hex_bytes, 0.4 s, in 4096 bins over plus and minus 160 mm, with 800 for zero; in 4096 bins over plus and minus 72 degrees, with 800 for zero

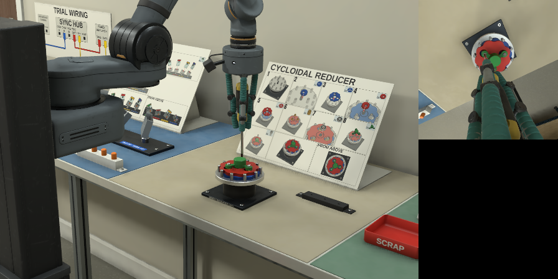R 86 472 1517, 1 100 0, 88 -1 -48, 26. Base. Camera 655, 0 32 95, 100 -1 0

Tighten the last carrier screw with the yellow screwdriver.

8217DC8017FB803DA1FFF800800800
